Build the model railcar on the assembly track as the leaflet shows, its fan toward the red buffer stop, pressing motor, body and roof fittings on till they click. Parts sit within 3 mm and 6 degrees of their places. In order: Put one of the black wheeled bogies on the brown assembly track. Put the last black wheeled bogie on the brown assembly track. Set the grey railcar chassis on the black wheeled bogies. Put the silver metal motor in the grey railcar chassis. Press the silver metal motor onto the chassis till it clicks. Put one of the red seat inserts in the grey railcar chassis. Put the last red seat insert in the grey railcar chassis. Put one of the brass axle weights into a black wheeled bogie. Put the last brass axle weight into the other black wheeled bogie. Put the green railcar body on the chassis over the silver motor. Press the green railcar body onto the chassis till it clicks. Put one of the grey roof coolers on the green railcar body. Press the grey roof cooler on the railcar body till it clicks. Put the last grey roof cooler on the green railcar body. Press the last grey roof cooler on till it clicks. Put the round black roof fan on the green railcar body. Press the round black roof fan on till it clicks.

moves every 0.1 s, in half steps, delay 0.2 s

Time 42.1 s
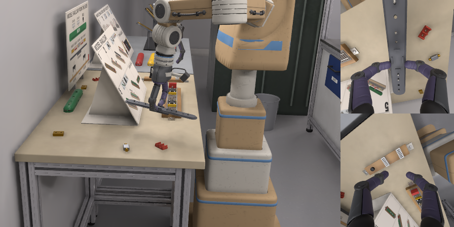C520 R503606731501600500584499446040t500472646i500528647e507515779 L493611581491600502463498407027t500523630i500479631e537527547

L508498623498558494500e399472572
L498504626495558494500e388472594
L493508623495556494500e395484606
L490510623496556495500e409492613
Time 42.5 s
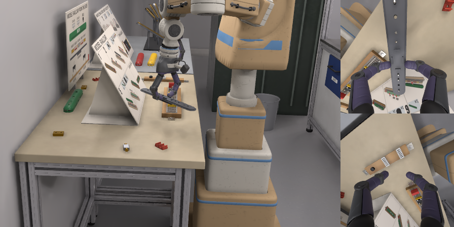C520 R503606731501600500584499446040t500472646i500528647e507515779 L496610604496600503429499430027t500523630i500479631e524523556

L490508626498558497500e420498622
L493508623498556497500e436502622
L495510616496554498500e450506621
L495510603497548500500e467506613
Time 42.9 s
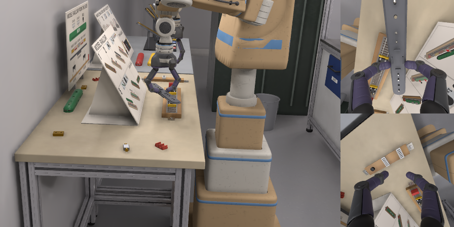C520 R503606731501600500584500446040t500472646i500528647e507514779 L494613630500600500406500465027t500523630i500480631e504520580

L499510585498540501500e480506590
L498510562501528502500e489508560
L500508538501518502500
L499504518
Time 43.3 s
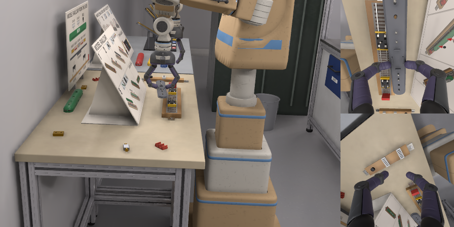C520 R503606731501600500584499446040t500472646i500528647e507514779 L493616650500600497400500497027t500523630i500480631e496521604

hold
hold
hold
hold
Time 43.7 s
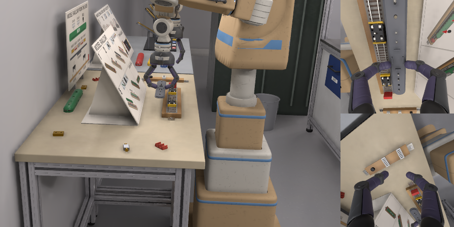C520 R503606731501600500584499446040t500472646i500528647e507514779 L493618654500600498400500503027t500523630i500480631e496523609

hold
L502498496
hold
hold
hold
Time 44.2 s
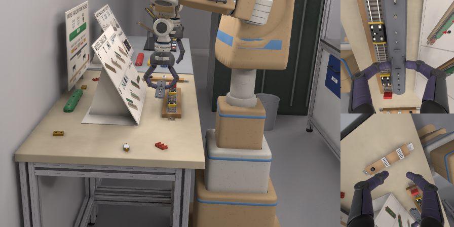C520 R503606731501600500584499446040t500472646i500528647e507514779 L493618654500600498400500502027t500523630i500480631e496523609

L515496506
L528498513
L543500522502500499500
L550502524503500500500
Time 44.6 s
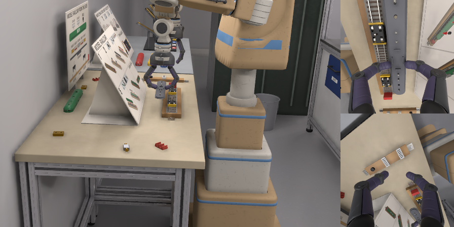C520 R503606731501600500584499446040t500472646i500528647e507514779 L494618654500600498400500502027t500523630i500480631e495523609

L543504522t500497499i500506496
L528504513
L515506506
L506506501
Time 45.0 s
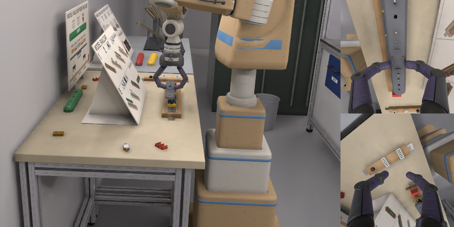C520 R503606731501600500584499446040t500472646i500528647e507514779 L502619659499600499400499502027t500523630i500480631e495525613

L503506498
L502504499
hold
L503498500
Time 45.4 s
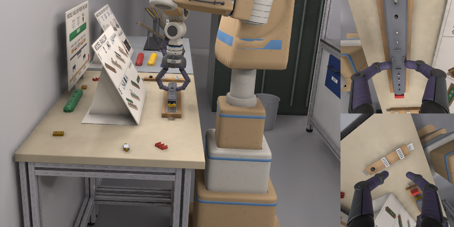C520 R503606731501600500584499446040t500472646i500528647e507514779 L504621660500600499400500502027t500524631i500480630e495526615

hold
hold
L502502499
L502506499
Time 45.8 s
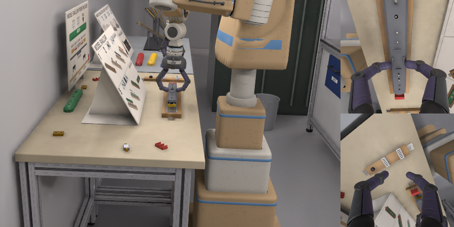C520 R503606731501600500584499446040t500472646i500528647e507514779 L504622660500600499400500502027t500524631i500480630e495527615

L502508499
L502506499
L504502499500500500500
hold
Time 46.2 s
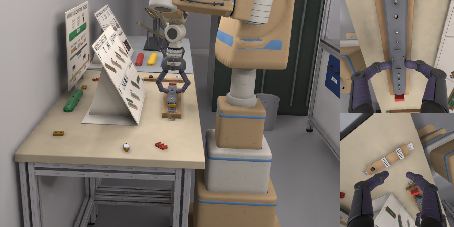C520 R503606731501600500584499446040t500472646i500528647e507514779 L504624660500600499400500502027t500524631i500480630e495528615

hold
L502496499
L502498499t500497499i500504499
Lt500499500i500501500
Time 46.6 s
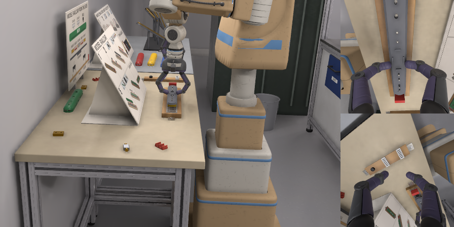C520 R503606731501600500584499446040t500472646i500528647e507514779 L504624660500600499400500502027t500524631i500480630e495529615

Lt500501500i500499500
Lt500504500i500497500
Lt500506500i500494499
Lt500509500i500489499
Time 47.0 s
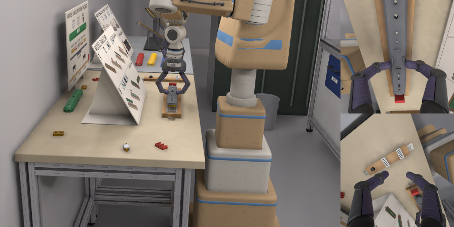C520 R503606731501600500584499446040t500472646i500528647e507514779 L504625660500600499400500502027t500524631i500480631e495529615

Lt500505500i500491500
Li500495501
Lt500499500
hold
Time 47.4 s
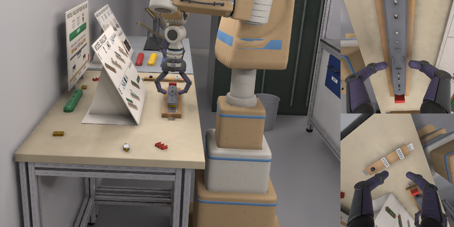C520 R503606731501600500584499446040t500472646i500528647e507515779 L504625660500600499400500502045t500532631i500470630e495529615

hold
L502484499t500497500i500505500
L502470496
L499462483t500494500i500505500
L495462465500498500500t500497499i500502499
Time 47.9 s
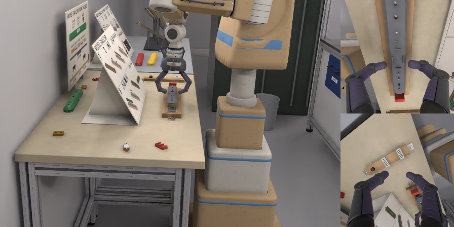C520 R503606731501600500584499446040t500472646i500528647e507515779 L504623660500600499400500502041t500530631i500472631e495528615

L488470436499496498500t500495498i500505498e508474433
L482478410499494498500t500501499i500502499e515476409
L479488389497494500500t500499499i500505499
L480494381497494500500t500501501i500500501
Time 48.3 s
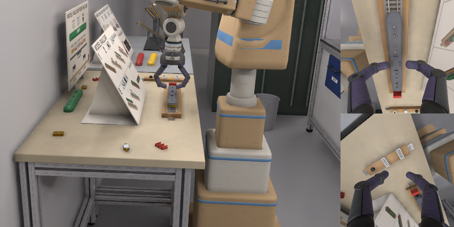C520 R503606731501600500584499446040t500472646i500528647e507514779 L502616650500600499400500500032t500525629i500476630e496523607

L479498377t500497499i500504499
L480500378498496501500t500499501i500498501
L478500379497496500500
L477502378497496500500i500497501e561504413
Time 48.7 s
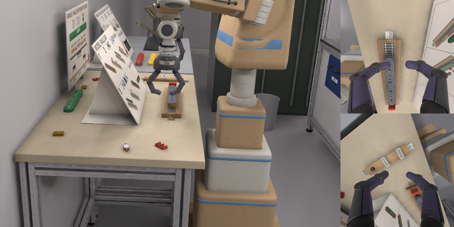C520 R503606731501600500584499446040t500472646i500528647e507515779 L497615625500600498400500497028t500524629i500479629e502521583

L475504382498496501500e559506430
L468506380498494501500e557508440
L465510382498494501500
L461512383498492501500
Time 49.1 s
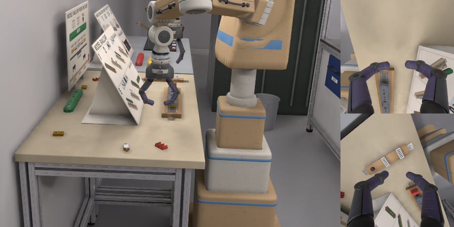C520 R503606731501600500584499446040t500472646i500528647e507514779 L491617600500600498400500493031t500524630i500477630e516522563

L457514388498492501500
L453516389501494502500
L450518392500494503500
L452518398500494503500
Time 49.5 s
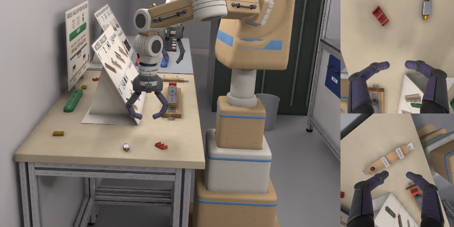C520 R503606730501600500584500446040t500472646i500528647e507515779 L482620575501600499401501488031t500524630i500476630e524526555

L456514412
L465510433500496503500e469530519
L477508455
L487506474
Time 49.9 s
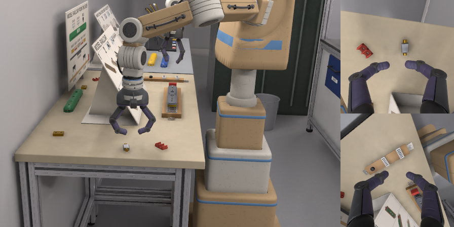C520 R503606730501600500584500446040t500472646i500528647e507515779 L473624554501600500401501485031t500524630i500476630e522529556

L494500492
L498498501
hold
hold
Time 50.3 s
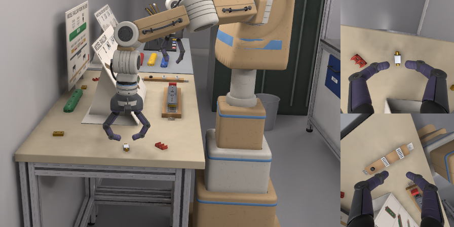C520 R503606730501600500584500446040t500472646i500528647e507515779 L470626549500600500401500483031t500524630i500476630e519533559

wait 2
L504496505
L502496506
hold
L502496503
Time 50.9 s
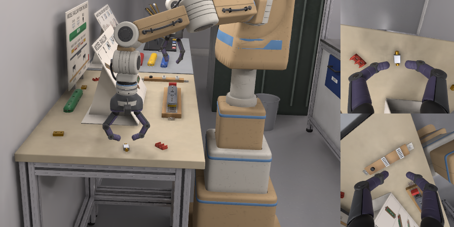C520 R503606730501600500584500446040t500472646i500528647e507515779 L470626549500600500401500483031t500524630i500476630e519533559

hold
hold
L504510502
L504522502500498500500
L504526502
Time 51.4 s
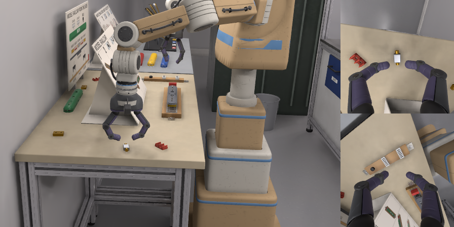C520 R503606730501600500584500446040t500472646i500528647e507515779 L469626549500600500401500483031t500524630i500476630e519533559

L502524503
L502520503
L502514503
L502504503
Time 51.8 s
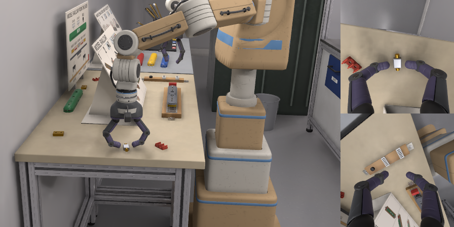C520 R503606730501600500584500446040t500472646i500528647e507515779 L470632549500600500402500482031t500524630i500476630e518536560

hold
hold
Lt500495501i500504501
hold
Li500504501
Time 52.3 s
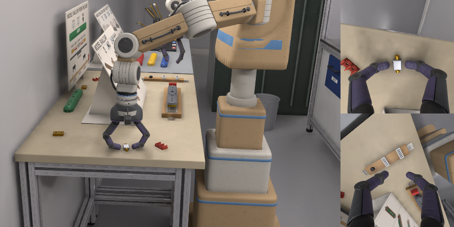C520 R503606731501600500584500446040t500472646i500528647e507515779 L469633549500600500402500482030t500524630i500477630e517537560

Lt500497500i500504500
Li500504500
Lt500498500i500504500
Lt500498501i500504501
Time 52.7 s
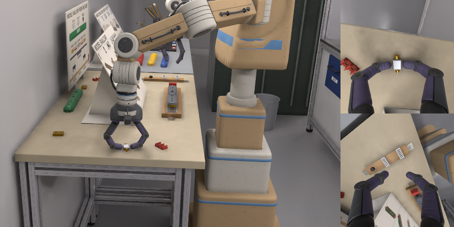C520 R503606731501600500584499446040t500472646i500528647e507515779 L469633549500600500402500483021t500519630i500481630e517537560

Lt500497501i500504501
Lt500500501i500499501
Lt500500499i500503499
Lt500498498i500506497
Lt500495497i500509495
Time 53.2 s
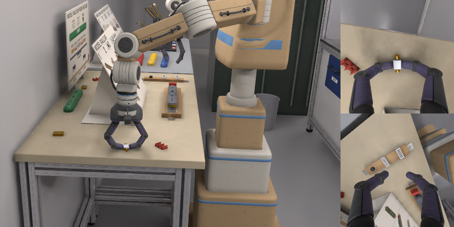C520 R503606731501600500584500446040t500472646i500528647e507514779 L469633549500600500402500483015t500516630i500484630e517537560

hold
Lt500494498i500509497
hold
hold
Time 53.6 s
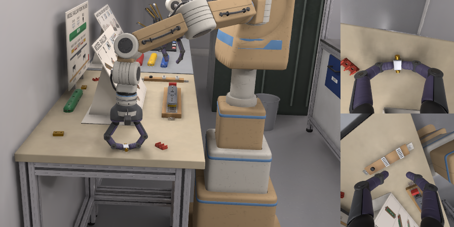C520 R503606730501600500584500446040t500472646i500528647e507515779 L469634549500600500402500483013t500516629i500486629e517538560

L504488502
L505476503
L511462517
L520456535500502500500
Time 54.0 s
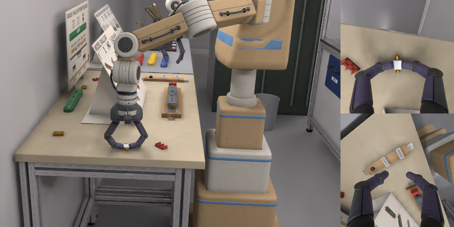C520 R503606730501600500584500446040t500472646i500528647e507515779 L470633549500600500402500483013t500516629i500486630e517537560

L531460562
L541468585500502500500
L548476600
L552480607500502497500
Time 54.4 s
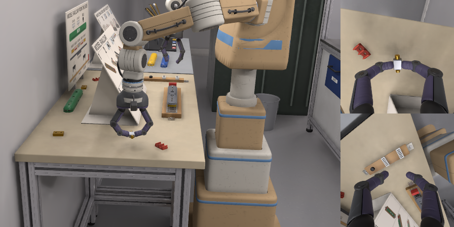C520 R503606730501600500584499446040t500472646i500528647e507514779 L474625559499600500401499483013t500516629i500486630e522532556

L550480611500504497500e491492507
L548480615502504499500e480490516
L546480616e467484526
L543478619502504499500e454476539
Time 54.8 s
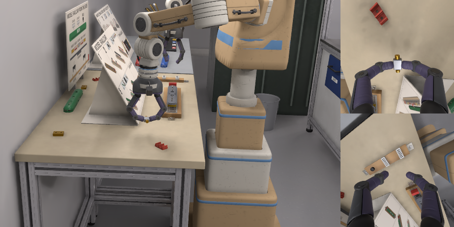C520 R503606731501600500584499446040t500472646i500528647e507515779 L484621580499600499401499486013t500516629i500486630e525531554

L539480617e444474552
L537482621502506496500e435480569
L532484620502508496500e432484579
L530490622502508499500e433476596
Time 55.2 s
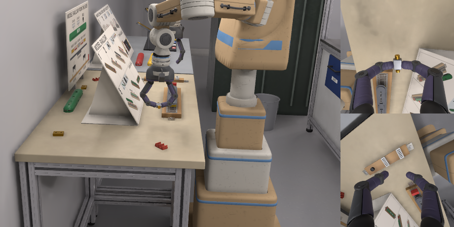C520 R503606731501600500584500446040t500472646i500528647e507515779 L493617605499600499401499488013t500516629i500486630e517526561

L526492623502508499500i500509495e438476608
L526492623502508499500e447488613
L525496618502508499500e457502610
L525500613502508499500e467506610
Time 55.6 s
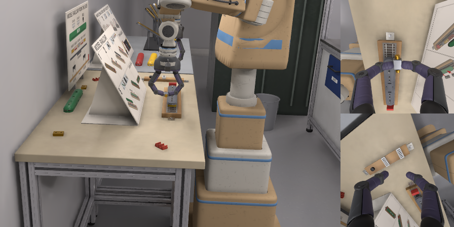C520 R503606731501600500584499446040t500472646i500528647e507514779 L498616630500600499400500494013t500516629i500486630e503521581

L522502595502506499500e480506597
L518504575501506502500
L513506548
L508506529
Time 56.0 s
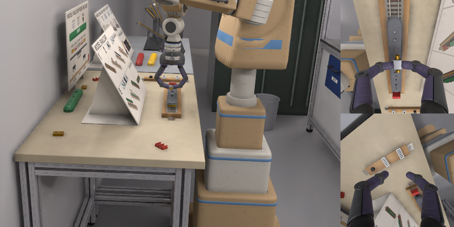C520 R503606731501600500584499446040t500472646i500528647e507514779 L503616652500600499400500499013t500516629i500486630e496521604

L504502512502500499500
L502498503
hold
hold
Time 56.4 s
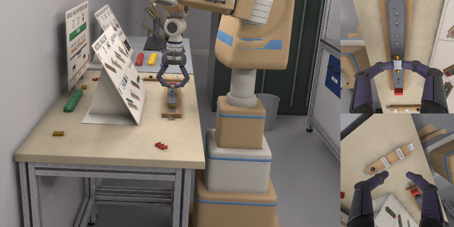C520 R503606731501600500584499446040t500472646i500528647e507514779 L504618658500600500400500500013t500516629i500486630e495523612

hold
hold
L501498494
hold
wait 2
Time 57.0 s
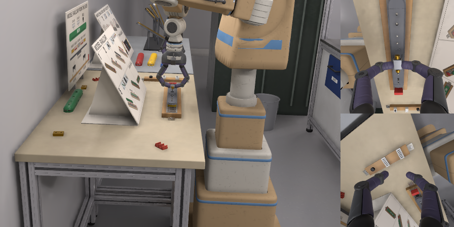C520 R503606731501600500584499446040t500472646i500528647e507514779 L504617658500600500400500500013t500516629i500486630e495523612

L504508499500502500500
L504516499500504500500
L503516500
L503512500
